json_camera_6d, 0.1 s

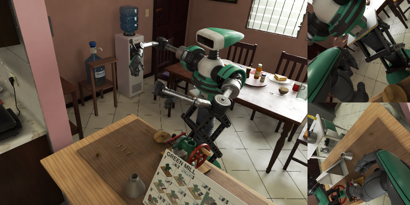R -90 -201 1409, 53 63 -56, -75 66 3, 33, tips 15 23 125, 24 71 125, 6 71 125, -10 40 66, -21 39 59. L 106 17 1324, -1 69 72, -71 51 -49, 22, tips 16 -21 106, 17 -73 108, 6 -44 74, -10 -40 66, -22 -39 60. Base. Camera 1026, 4 -85 -52
{"right": {"position": [-0.090, -0.201, 1.409], "rotation": [-0.388, -0.409, -0.826, -0.753, 0.657, 0.028], "gripper": 0.033, "thumb": [0.015, 0.023, 0.125], "index": [0.024, 0.071, 0.125], "middle": [0.006, 0.071, 0.125], "ring": [-0.010, 0.040, 0.066], "little": [-0.021, 0.039, 0.059]}, "left": {"position": [0.106, 0.017, 1.324], "rotation": [0.707, 0.513, -0.486, -0.707, 0.506, -0.494], "gripper": 0.022, "thumb": [0.016, -0.021, 0.106], "index": [0.017, -0.073, 0.108], "middle": [0.006, -0.044, 0.074], "ring": [-0.010, -0.040, 0.066], "little": [-0.022, -0.039, 0.060]}, "base": [0.000, 0.000, 0.000]}

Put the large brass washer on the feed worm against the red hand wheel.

{"right": {"position": [-0.090, -0.201, 1.409], "rotation": [-0.388, -0.410, -0.826, -0.753, 0.657, 0.028], "gripper": 0.033, "thumb": [0.015, 0.023, 0.125], "index": [0.024, 0.070, 0.125], "middle": [0.006, 0.071, 0.125], "ring": [-0.010, 0.041, 0.065], "little": [-0.021, 0.039, 0.059]}, "left": {"position": [0.088, 0.063, 1.349], "rotation": [0.656, 0.521, -0.547, -0.755, 0.441, -0.485], "gripper": 0.022, "thumb": [0.017, -0.021, 0.106], "index": [0.017, -0.073, 0.108], "middle": [0.006, -0.044, 0.074], "ring": [-0.010, -0.040, 0.066], "little": [-0.022, -0.039, 0.060]}, "base": [0.000, 0.000, 0.000]}
